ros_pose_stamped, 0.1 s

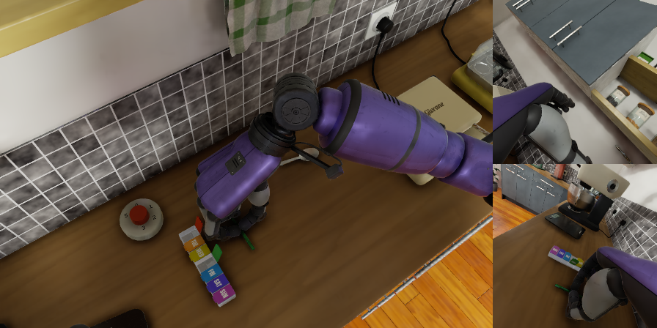R 794 -290 4, -11 5 -99, 45 89 -1, 0, tips 29 70 195, 33 95 198, 10 75 123, -17 70 110, -37 69 99. L 795 95 484, 64 -77 6, -75 -64 -20, 168, tips 26 19 216, 37 -182 218, 7 -183 219, -22 -184 213, -49 -181 180. Camera 571 -28 857, 31 -41 -86, -80 -60 -1
right_pose: {position: {x: 0.7943, y: -0.2903, z: 0.0043}, orientation: {x: -0.231, y: -0.971, z: -0.010, w: 0.061}}
right_gripper: {position: 0.0000}
right_thumb: {thumb_x: 0.0292, thumb_y: 0.0695, thumb_z: 0.1953}
right_index: {index_x: 0.0333, index_y: 0.0946, index_z: 0.1980}
right_middle: {middle_x: 0.0104, middle_y: 0.0752, middle_z: 0.1231}
right_ring: {ring_x: -0.0170, ring_y: 0.0701, ring_z: 0.1100}
right_little: {little_x: -0.0367, little_y: 0.0693, little_z: 0.0993}
left_pose: {position: {x: 0.7949, y: 0.0948, z: 0.4845}, orientation: {x: 0.588, y: -0.350, z: 0.688, w: 0.243}}
left_gripper: {position: 0.1680}
left_thumb: {thumb_x: 0.0264, thumb_y: 0.0185, thumb_z: 0.2162}
left_index: {index_x: 0.0369, index_y: -0.1824, index_z: 0.2183}
left_middle: {middle_x: 0.0070, middle_y: -0.1830, middle_z: 0.2192}
left_ring: {ring_x: -0.0219, ring_y: -0.1840, ring_z: 0.2128}
left_little: {little_x: -0.0491, little_y: -0.1808, little_z: 0.1800}

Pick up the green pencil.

right_pose: {position: {x: 0.7928, y: -0.2939, z: 0.0171}, orientation: {x: -0.231, y: -0.971, z: -0.010, w: 0.061}}
right_gripper: {position: 0.0005}
right_thumb: {thumb_x: 0.0303, thumb_y: 0.0776, thumb_z: 0.1924}
right_index: {index_x: 0.0341, index_y: 0.0865, index_z: 0.1939}
right_middle: {middle_x: 0.0112, middle_y: 0.0752, middle_z: 0.1184}
right_ring: {ring_x: -0.0170, ring_y: 0.0711, ring_z: 0.1050}
right_little: {little_x: -0.0359, little_y: 0.0701, little_z: 0.0962}
left_pose: {position: {x: 0.7951, y: 0.0948, z: 0.4843}, orientation: {x: 0.588, y: -0.350, z: 0.688, w: 0.243}}
left_thumb: {thumb_x: 0.0263, thumb_y: 0.0185, thumb_z: 0.2162}
left_index: {index_x: 0.0369, index_y: -0.1823, index_z: 0.2183}
left_middle: {middle_x: 0.0070, middle_y: -0.1829, middle_z: 0.2193}
left_ring: {ring_x: -0.0219, ring_y: -0.1839, ring_z: 0.2128}
